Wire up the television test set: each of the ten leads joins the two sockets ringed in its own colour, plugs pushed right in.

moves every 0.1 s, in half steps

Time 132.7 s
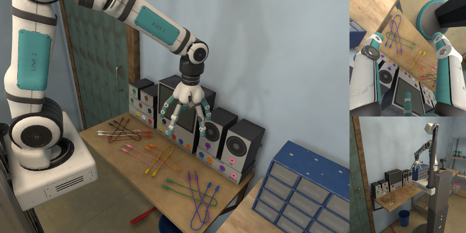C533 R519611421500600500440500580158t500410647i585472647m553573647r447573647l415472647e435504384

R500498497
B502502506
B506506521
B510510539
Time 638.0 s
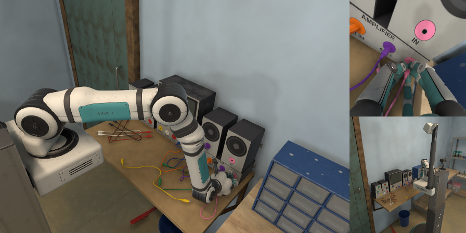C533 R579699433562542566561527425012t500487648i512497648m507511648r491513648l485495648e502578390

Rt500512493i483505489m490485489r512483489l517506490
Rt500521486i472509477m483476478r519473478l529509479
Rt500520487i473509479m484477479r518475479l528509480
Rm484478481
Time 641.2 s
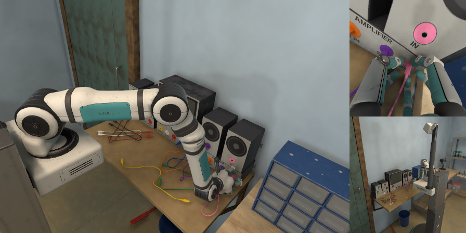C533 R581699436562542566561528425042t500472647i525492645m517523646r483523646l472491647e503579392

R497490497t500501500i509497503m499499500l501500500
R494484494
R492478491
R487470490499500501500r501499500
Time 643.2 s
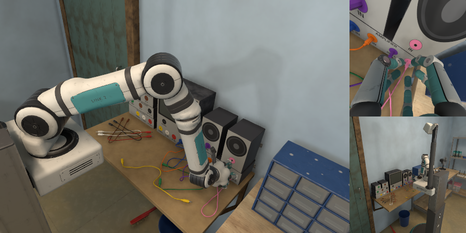C533 R572686430558554561558526422037t500474646i525492646m515521646r485521646l475492646e497557390

R494496494497500500500t500503500i497501500m498498500r501498500l503501500
R490494490490502498500t500503499i496502498m498496498r502497498l504502498
R485490481477506497500t500511495i485505492m491487492r509487492l516505492
R479490473465508498500t500502500i499501500m499499500r501499500l501500500
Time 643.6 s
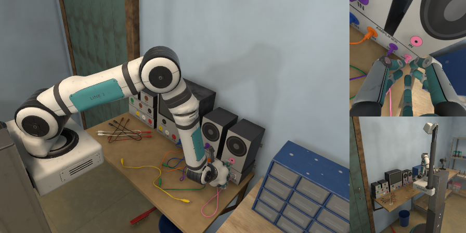C533 R570685427560560552556515418020t500481644i516495642m510514642r490514642l484495643e495553391

R479492467453506501500t500504498i494502498m496495498r503495498l506502498
R484494466446504502500t500511494i486505492m491488492r509488492l514505491
R489496466446502507500t500497501i504499502m503503502r497504502l496499502
R491498467452500513500t500502500i497501499m498497499r502497499l503501499
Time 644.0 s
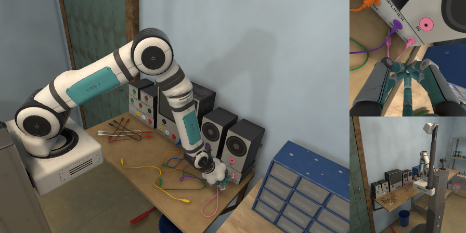C533 R567684418559577524554485417014t500483643i513496642m508511642r491512642l487496642e489544397

R494498470463498516500t500491505i511497506m507509506r494509506l488497506
R496500473471498519500t500495503
R498500477477498519500
R498502477485496522500
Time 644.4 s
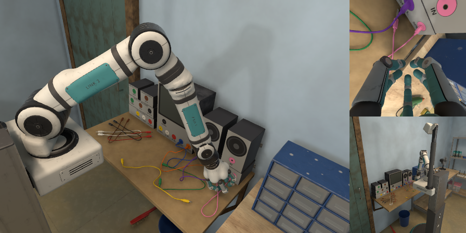C533 R566685412547588508559476423028t500478646i521494646m513518646r487518646l479494646e487541399

R498502472488496525500l499499501
R499502470491496525500
R501506469492496530500
R499514462492494538500
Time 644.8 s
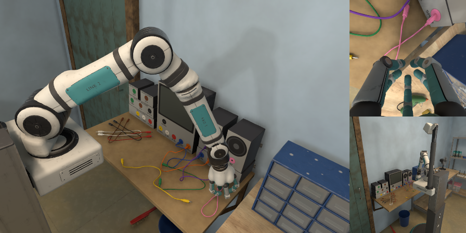C533 R565687406526597503566485426029t500477647i521493646m513518646r487518646l478493647e489543397

R501522460492492541500
R501528469494492537500
R498526480497494528500
R497518491498498516500
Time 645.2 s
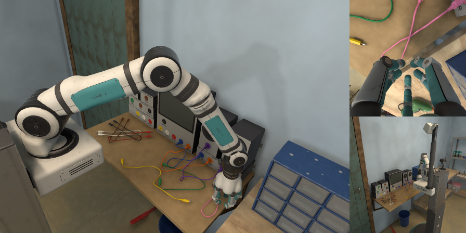C533 R565693400501600500572499430029t500477647i521493646m513518646r487518646l478493647e495554394

R497508497
R494502500500500500500
hold
hold
R500498500
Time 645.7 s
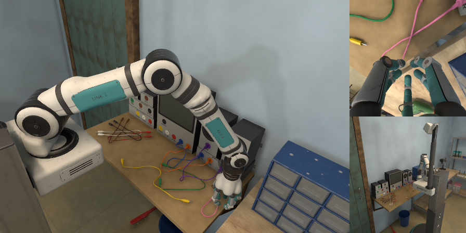C533 R565694400500600500572500430029t500477647i521493646m514518646r487518646l478493647e496556394

hold
hold
hold
R497500508
R494504517500502500500
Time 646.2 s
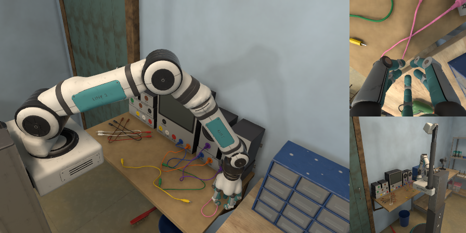C533 R565694400500600500572500430029t500477647i521493646m514518646r487518646l478493647e496556394

R494508523
R495512524500502500500
R495518524500504500500
R494524520
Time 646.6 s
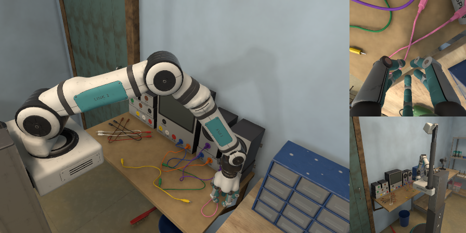C533 R564698406500600500570500428029t500477647i521493646m514518646r487518646l478493647e497559397

R494528514
R497530508
R497526503
R497518500
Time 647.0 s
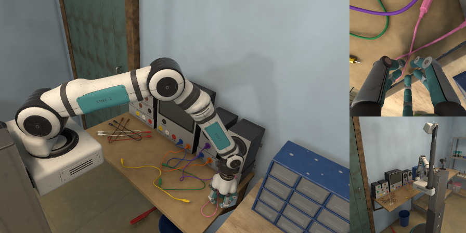C533 R564704408500600500570500428029t500477647i521493646m514518646r487518646l478493647e498564399

R497512500
R499508499
hold
hold
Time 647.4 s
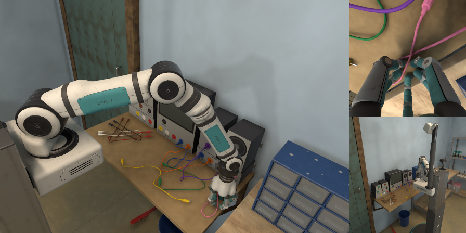C533 R564707408500600500570500428029t500477647i521493646m514518646r487518646l478493647e499566399

Rt500502500i499500500m499499500r500499500l502501500
Rt500505500i496501500m497496500r502496500l505502500
Rt500505500
Rt500505500i496501500m497496500r503496500l505502500
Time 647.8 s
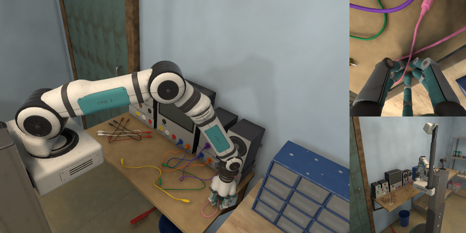C533 R564707408500600500570500428022t500482647i518494646m511515647r489515647l482494647e499566399

Rt500505500i496501500m497496500r503496500l505502500
Rt500505500i496501500m497496500r503496500l505502500
Rt500505500i495501500m497496500r503496500l506502500
Rt500506500i495502500m497496500r504495500l506502500
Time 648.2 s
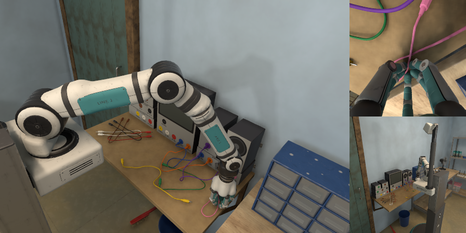C533 R564707408500600500570500428013t500487647i516495647m508511647r491513648l486496648e499566399

Rt500506499i494502499m497496500r504494499l507502499
Rt500507499i493502499m497495500r505493499l509502500
Rt500508499i492502499m496495500r506491499l510503500
Ri497500498m495494501r504494498l511503498
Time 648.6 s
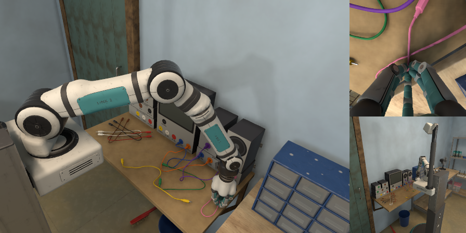C533 R564706408500600500570500428007t500490649i514497649m506509649r492512651l490497651e499565399

Rt500503498m495492500r502495496l510503497
Rm494492498l505502497
Rt500509495i491501496m495494495r506490495l510503495
Rt500515493i484504492m491489491r510485492l517506490
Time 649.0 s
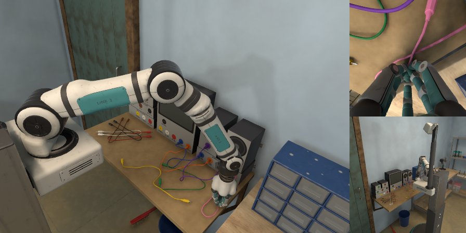C533 R564706408500600500570500428003t500490649i514497648m504505650r493510649l491497651e499565399

Rt500520490i478506488m487484486r515480487l525508485
Rt500518490i478505487m486481484r516479484l526508484
hold
hold
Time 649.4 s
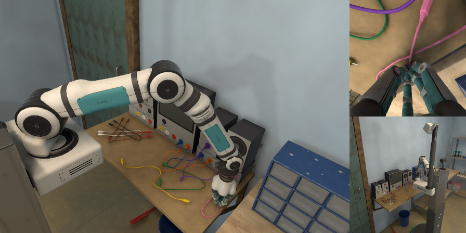C533 R564706408500600500570500428000t500494648i511499647m504507650r493508649l490498651e499565399

hold
hold
hold
R497498500
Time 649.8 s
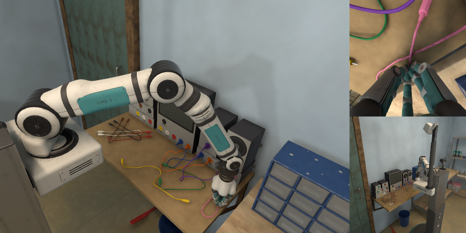C533 R564706408500600500570500428000t500494648i511499647m504507650r493508649l490498651e499565399

R497494500
R497486500
R497480500
R499480499
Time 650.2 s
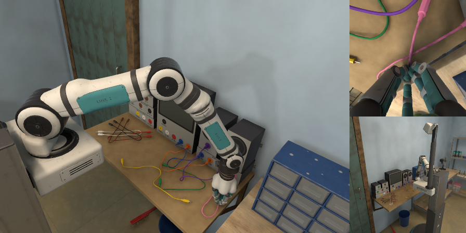C533 R564703408500600500570500428000t500494648i511499647m504507650r493508649l490498651e498563399

R497482500
hold
hold
hold
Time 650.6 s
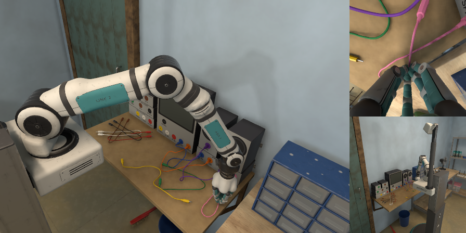C533 R564702408500600500570500428000t500494648i511499647m504507650r493508649l490498651e498562399

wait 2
R496496496500502500500
R493494493
R483490486500504500500
R475488477500508500500
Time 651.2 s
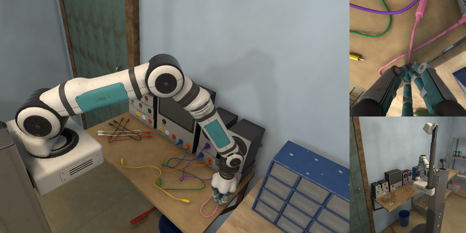C533 R563701406500600500568500427000t500494648i511499647m504507650r493508649l490498651e497560398

R467488471500512500500
R464488468500514500500
R461490468500518500500
R460492470500520500500
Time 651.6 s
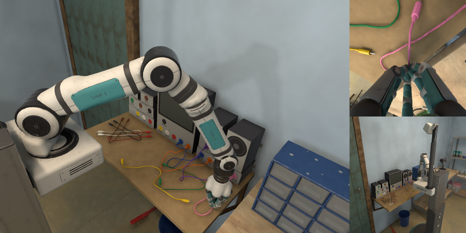C533 R555699399500600500560500420000t500494648i511499647m504507650r493508649l490498651e495554394

R458494474500520500500
R455496477500522500500
R452496482500524500500
R452498485500526500500
